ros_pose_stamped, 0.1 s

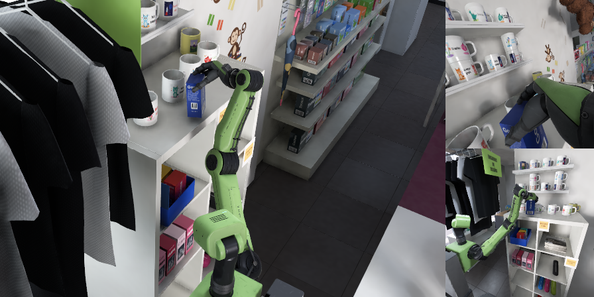R 457 -469 1648, 75 31 -59, 50 -84 20, 70, tips 15 1 126, 21 78 126, 3 95 126, -13 90 122. Camera -351 883 2550, 36 -71 -60, -86 -51 9
pose: {position: {x: 0.4573, y: -0.4695, z: 1.6477}, orientation: {x: -0.847, y: -0.280, z: -0.451, w: 0.032}}
gripper: {position: 0.0702}
thumb: {thumb_x: 0.0151, thumb_y: 0.0011, thumb_z: 0.1264}
index: {index_x: 0.0208, index_y: 0.0777, index_z: 0.1256}
middle: {middle_x: 0.0033, middle_y: 0.0948, middle_z: 0.1257}
ring: {ring_x: -0.0126, ring_y: 0.0903, ring_z: 0.1216}

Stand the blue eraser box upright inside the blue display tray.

pose: {position: {x: 0.4572, y: -0.4689, z: 1.6495}, orientation: {x: -0.845, y: -0.280, z: -0.454, w: 0.032}}
gripper: {position: 0.0505}
thumb: {thumb_x: 0.0131, thumb_y: 0.0214, thumb_z: 0.1265}
index: {index_x: 0.0202, index_y: 0.0731, index_z: 0.1247}
middle: {middle_x: 0.0053, middle_y: 0.0776, middle_z: 0.1236}
ring: {ring_x: -0.0117, ring_y: 0.0830, ring_z: 0.1216}
